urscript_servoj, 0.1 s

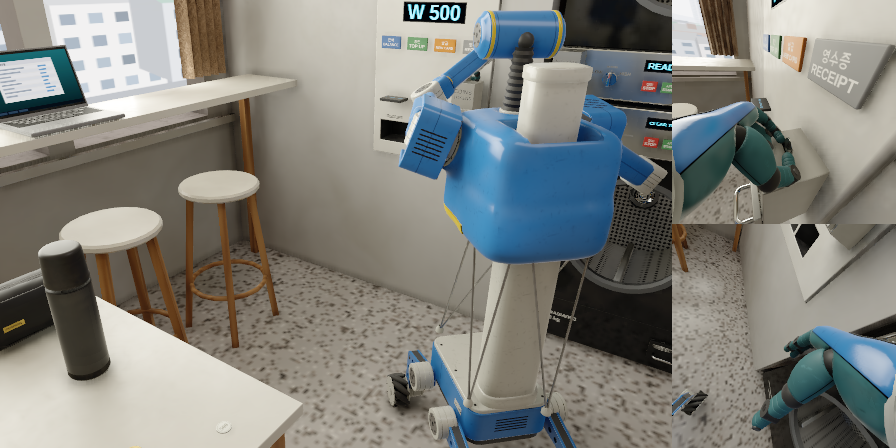R joints 9 60 0 144 58 -103 49, 385 -268 77, -21 0 -98, 98 0 -21, 96, tips 15 -12 123, 21 106 124, 4 106 125. L joints 96 3 -41 50 21 -83 115, 745 -166 336, 52 -50 -69, -69 -72 0, 10, tips 17 -29 106, 18 -64 108, 6 -45 65. Torso joints 464. Base. Camera -1201 675 679, 90 -15 -42, -17 -99 0
servoj([0.1577, 1.0520, -0.0041, 2.5154, 1.0115, -1.8036, 0.8479]) # right
rq_move(0) # right
set_thumb([0.015, -0.012, 0.123]) # right
set_index([0.021, 0.106, 0.124]) # right
set_middle([0.004, 0.106, 0.125]) # right
servoj([1.6792, 0.0570, -0.7143, 0.8646, 0.3746, -1.4530, 2.0124]) # left
rq_move(228) # left
set_thumb([0.017, -0.029, 0.106]) # left
set_index([0.018, -0.064, 0.108]) # left
set_middle([0.006, -0.045, 0.065]) # left
set_torso([0.464])
set_base([0.000, 0.000, 0.0000])

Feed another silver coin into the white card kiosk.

servoj([1.6713, 0.0576, -0.7170, 0.8691, 0.3712, -1.4507, 2.0151]) # left
rq_move(238) # left
set_thumb([0.017, -0.031, 0.105]) # left
set_index([0.018, -0.060, 0.106]) # left
set_middle([0.006, -0.045, 0.066]) # left
set_base([0.000, 0.000, -0.0004])
